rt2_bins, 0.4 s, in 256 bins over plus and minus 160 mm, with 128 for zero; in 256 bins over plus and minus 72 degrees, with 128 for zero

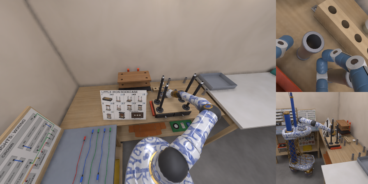R 712 -222 842, 70 29 -66, 37 -93 -1, 33, tips 0 -56 146, 7 4 147, -8 5 147. Base. Head -6 46. Camera 20 143 1608, 69 -7 -72, -10 -100 0

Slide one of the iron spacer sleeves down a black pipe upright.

0 134 135 120 128 128 127 196 128 128 128 128 128 128 128 128 128 128 128 128 128 128
